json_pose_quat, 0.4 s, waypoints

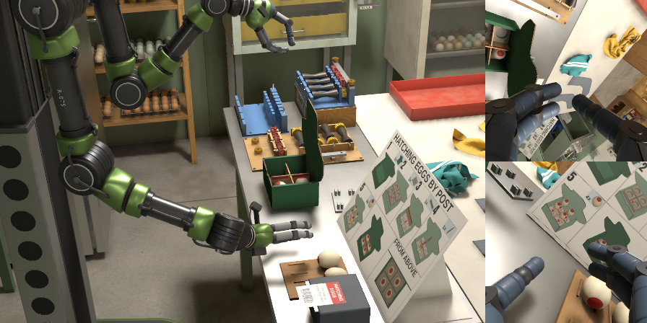R 578 -148 61, 91 35 -20, 39 -61 69, 46, tips 0 -32 146, 12 31 146, -12 31 147. L 560 279 401, 63 -11 -77, 71 49 51, 11, tips 0 15 145, 12 -14 147, -12 -14 147. Base. Camera 505 -1558 1051, -4 87 -48, 100 2 -4
{"right": {"position": [0.578, -0.148, 0.061], "rotation": [0.129, 0.651, 0.421, 0.618], "gripper": 0.046, "thumb": [0.000, -0.032, 0.146], "index": [0.012, 0.031, 0.146], "middle": [-0.012, 0.031, 0.147]}, "left": {"position": [0.560, 0.279, 0.401], "rotation": [0.315, 0.491, 0.802, 0.125], "gripper": 0.011, "thumb": [0.000, 0.015, 0.145], "index": [0.012, -0.014, 0.147], "middle": [-0.012, -0.014, 0.147]}, "base": [0.000, 0.000, 0.000]}

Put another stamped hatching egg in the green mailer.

{"right": {"position": [0.588, -0.214, 0.045], "rotation": [0.095, 0.762, 0.157, 0.622], "middle": [-0.012, 0.030, 0.147]}, "left": {"position": [0.561, 0.279, 0.401], "gripper": 0.012, "thumb": [0.000, 0.014, 0.145], "index": [0.012, -0.013, 0.147], "middle": [-0.012, -0.013, 0.147]}}
